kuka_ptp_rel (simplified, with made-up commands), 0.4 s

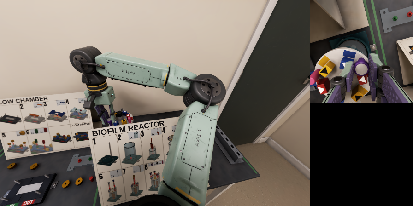R joints 32 114 -68 110 -59 101 -90, 574 199 214, -1 0 -100, 9 100 -1, 22. Torso joints 599. Base. Camera 242 -1 544, 80 0 -59, 0 -100 0

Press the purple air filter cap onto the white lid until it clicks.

PTP_REL {A1 -0.06, A2 0.43, A3 0.59, A4 -0.52, A5 0.62, A6 0.61, A7 -0.01}
GRIP(13.8)
